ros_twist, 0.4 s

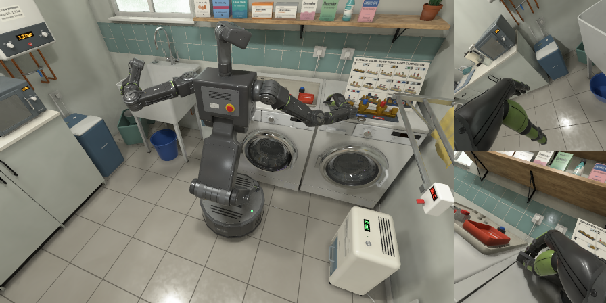R 532 -547 883, 62 41 -67, 64 23 73, 2, tips 16 39 125, 24 57 126, 7 55 126, -10 40 64, -21 39 58. L 76 697 1018, 0 -1 -100, 24 -97 1, 96, tips 15 12 123, 21 -106 124, 4 -106 125, -13 -107 122, -28 -104 102. Base. Camera -944 -394 1700, 67 29 -68, 35 -94 -5

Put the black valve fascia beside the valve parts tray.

right_twist: {linear: {x: 0.001, y: 0.007, z: 0.068}, angular: {x: 0.00, y: 0.00, z: 0.00}}
right_gripper: {position: 0.000}
right_thumb: {thumb_x: 0.001, thumb_y: 0.003, thumb_z: -0.003}
right_index: {index_x: 0.000, index_y: -0.007, index_z: -0.004}
right_middle: {middle_x: 0.001, middle_y: -0.005, middle_z: -0.003}
right_ring: {ring_x: 0.000, ring_y: 0.000, ring_z: -0.010}
right_little: {little_x: 0.000, little_y: 0.003, little_z: -0.005}
left_twist: {linear: {x: 0.000, y: 0.000, z: 0.000}, angular: {x: 0.00, y: 0.00, z: 0.00}}
left_gripper: {position: 0.096}
left_thumb: {thumb_x: 0.000, thumb_y: 0.000, thumb_z: 0.000}
left_index: {index_x: 0.000, index_y: 0.000, index_z: 0.000}
left_middle: {middle_x: 0.000, middle_y: 0.000, middle_z: 0.000}
left_ring: {ring_x: 0.000, ring_y: 0.000, ring_z: 0.000}
left_little: {little_x: 0.000, little_y: 0.000, little_z: 0.000}
cmd_vel: {linear: {x: 0.000, y: 0.000}, angular: {z: 0.000}}
